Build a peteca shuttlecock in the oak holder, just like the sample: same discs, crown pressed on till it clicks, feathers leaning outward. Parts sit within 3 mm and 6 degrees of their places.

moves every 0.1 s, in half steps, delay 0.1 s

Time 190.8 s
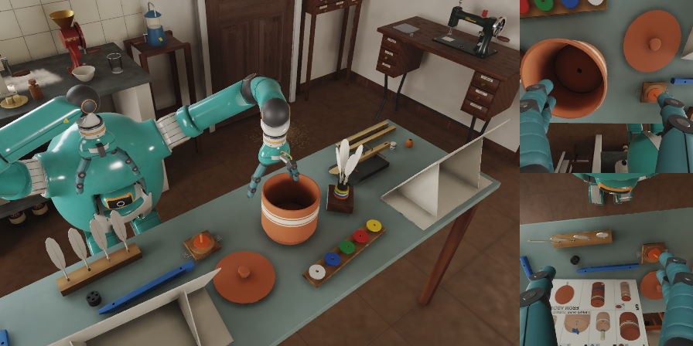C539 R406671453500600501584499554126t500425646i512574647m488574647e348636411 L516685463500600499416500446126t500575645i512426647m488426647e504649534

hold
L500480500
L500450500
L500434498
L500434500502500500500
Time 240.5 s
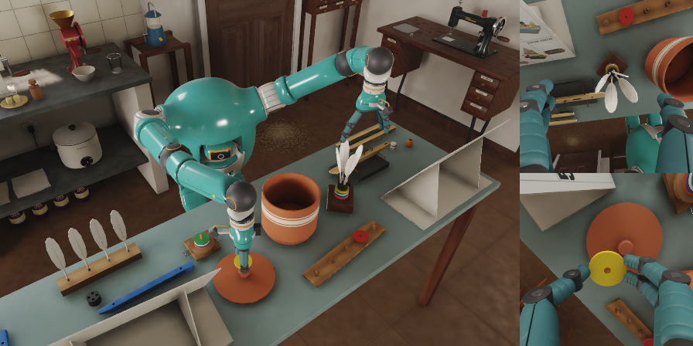C539 R496713418500600500490500599040t500472645i512528646m488528646e448672473 L587670505500600500408500461126t500575645i512426647m488426647e584643572

hold
R493484507
R486472517
R477480528
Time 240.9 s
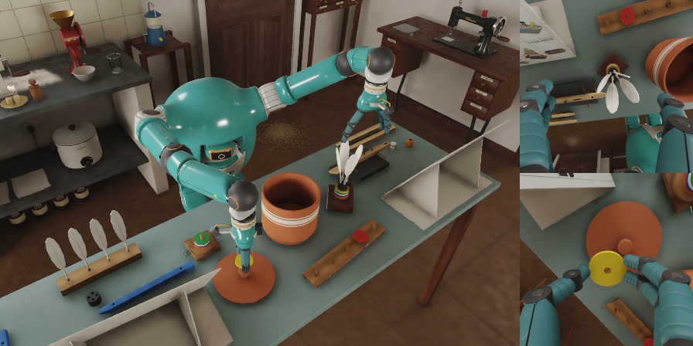C539 R496712419500600500489500599040t500472645i512528646m488528646e447671472 L587670505500600500408500461126t500575645i512426647m488426647e584644572

R469500535
R464510540
R457516552500498498500
R446520566e394508484
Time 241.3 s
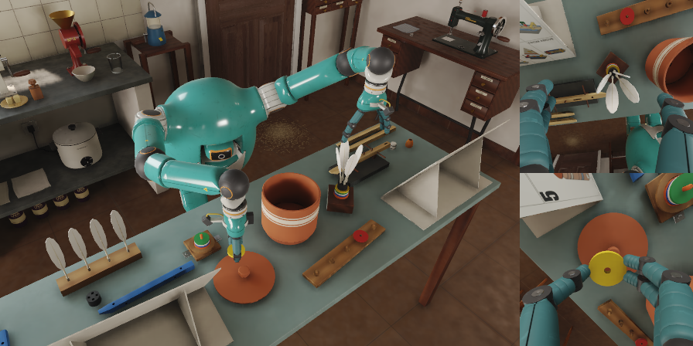C539 R491710425499600499490501599040t500472645i512528646m488528646e430671466 L587670505500600500408500461126t500575645i512426647m488426647e584644572

R439522574e395506492
R437524576e403508499
R437524578e412508505
R437528578e415506510
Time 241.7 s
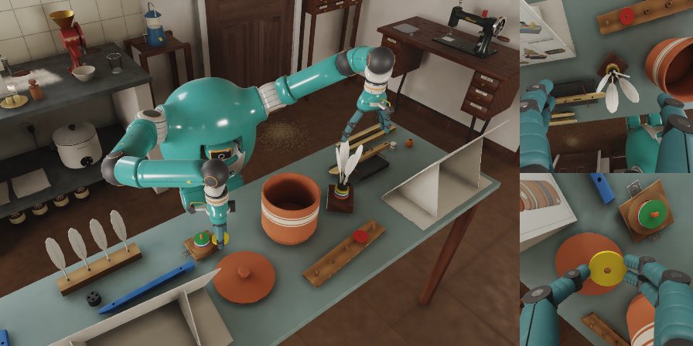C539 R479715439500600499489501599040t500472645i512528646m488528646e407673464 L587670505500600500408500461126t500575645i512426647m488426647e584643573

R441526572502498500500
R446526566
R462536548
R480544526
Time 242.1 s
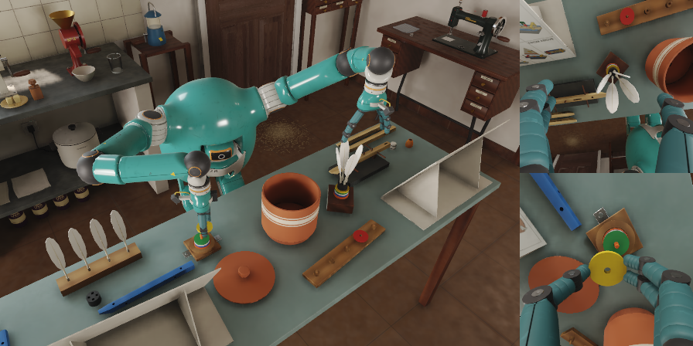C539 R464721457501600499488501599040t500472645i512528646m488528646e390674467 L587670505500600500408500461126t500575645i512426647m488426647e584644572

R493536511
R498516502
hold
R500500500
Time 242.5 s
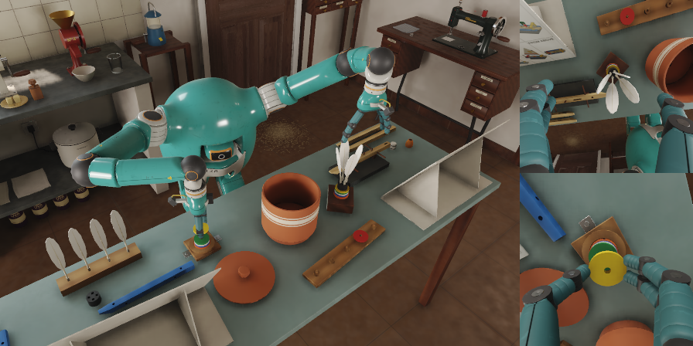C539 R461728461500600500488500599040t500472645i512528646m488528646e387677467 L587670505500600500408500461126t500575645i512426647m488426647e584644572

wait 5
R502500500
hold
hold
R497512494502500500500
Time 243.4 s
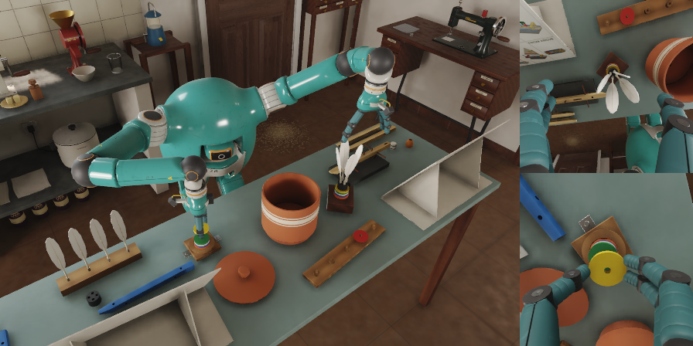C539 R462728461500600500488500599040t500472645i512528646m488528646e387677467 L587670505500600500408500461126t500575645i512426647m488426647e584644572

R497524488
R497522490502500500500
R500512496
R500508500
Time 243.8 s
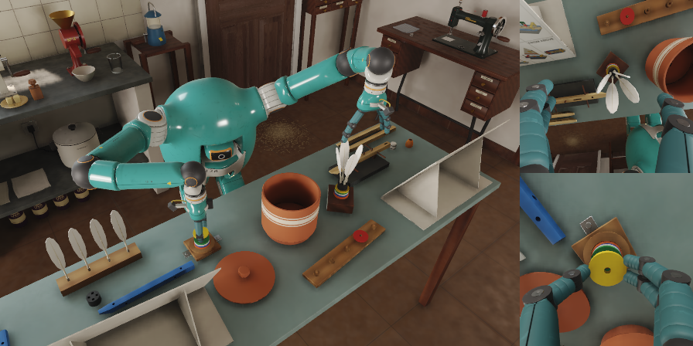C539 R461732459500600501488499599040t500472645i512528646m488528646e387679467 L587670505500600500408500461126t500575645i512426647m488426647e584644572

R500508500
R500508500
R500508500
hold
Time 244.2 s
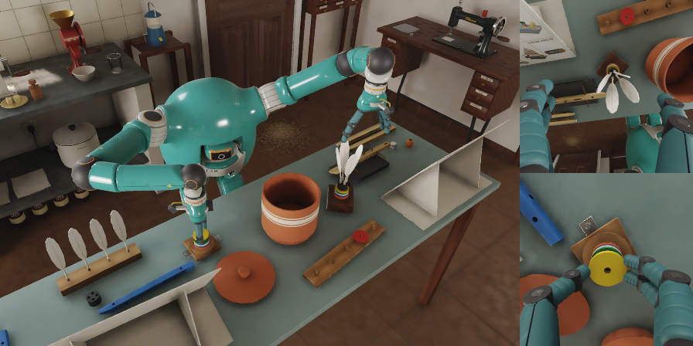C539 R461734459500600501488499599040t500472645i512528646m488528646e387680467 L587670505500600500408500461126t500575645i512426647m488426647e584644572

hold
R502500500
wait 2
R500506500
R500512500
